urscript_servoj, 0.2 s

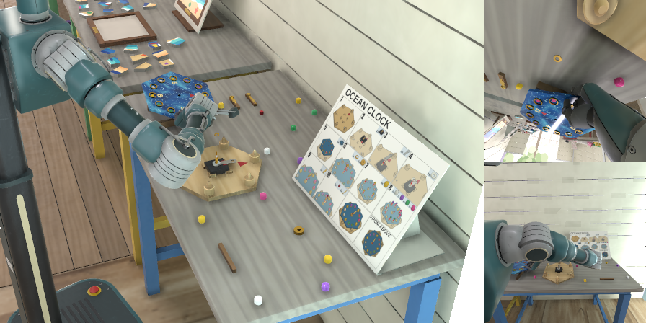R joints 30 57 -54 115 92 -38 150, 470 -34 76, 41 91 4, -17 12 -98, 0, tips 25 67 104, 21 83 126, 5 39 63, -14 84 124, -21 38 54. Torso joints 734. Base. Camera -461 -1565 1049, 50 67 -55, 81 -59 0
servoj([0.5192, 1.0009, -0.9374, 2.0009, 1.6085, -0.6608, 2.6119])
rq_move(255)
set_thumb([0.025, 0.067, 0.104])
set_index([0.021, 0.083, 0.126])
set_middle([0.005, 0.039, 0.063])
set_ring([-0.014, 0.084, 0.124])
set_little([-0.021, 0.038, 0.054])
set_torso([0.734])
set_base([0.000, 0.000, 0.0000])

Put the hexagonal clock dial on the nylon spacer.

servoj([0.4943, 1.1175, -0.8727, 2.0452, 1.7436, -0.6847, 2.5189])
set_thumb([0.026, 0.074, 0.098])
set_index([0.020, 0.067, 0.125])
set_middle([0.005, 0.038, 0.064])
set_ring([-0.014, 0.072, 0.123])
